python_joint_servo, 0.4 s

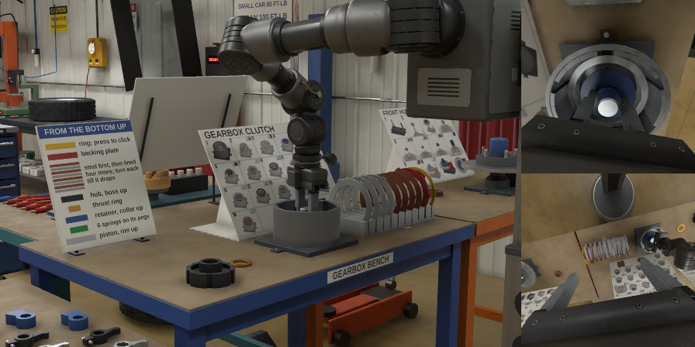R joints 163 20 -124 123 -47 55 -166, 356 -149 1355, 0 0 -100, 0 100 0, 110. L joints 86 15 -121 105 -60 -11 73, 439 127 889, 0 0 -100, -97 26 0, 42. Torso joints 847. Camera -720 1420 1268, 71 -69 -16, -70 -71 0
right.servo_j([2.846, 0.348, -2.157, 2.146, -0.816, 0.952, -2.896])
right.gripper.move(0.110)
left.servo_j([1.508, 0.254, -2.105, 1.836, -1.048, -0.198, 1.282])
left.gripper.move(0.042)
torso.move(0.847)

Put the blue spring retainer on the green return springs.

left.servo_j([1.506, 0.254, -2.106, 1.833, -1.047, -0.199, 1.279])
left.gripper.move(0.053)
